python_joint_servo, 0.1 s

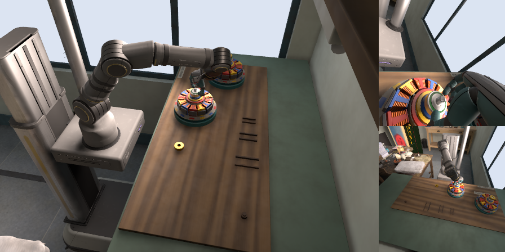R joints 18 28 39 80 17 93 -106, 413 149 119, -6 -4 -100, -59 81 0, 21, tips 13 16 91, 14 62 91, 5 37 57. Torso joints 446. Base. Camera 545 -699 765, -13 71 -69, 98 18 0
arm.servo_j([0.315, 0.487, 0.681, 1.395, 0.299, 1.623, -1.857])
arm.gripper.move(0.021)
arm.move_thumb(0.013, 0.016, 0.091)
arm.move_index(0.014, 0.062, 0.091)
arm.move_middle(0.005, 0.037, 0.057)
torso.move(0.446)
base.move(0.000, 0.000, 0.000)

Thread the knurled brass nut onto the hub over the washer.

arm.gripper.move(0.022)
arm.move_index(0.013, 0.063, 0.091)
arm.move_middle(0.005, 0.037, 0.060)
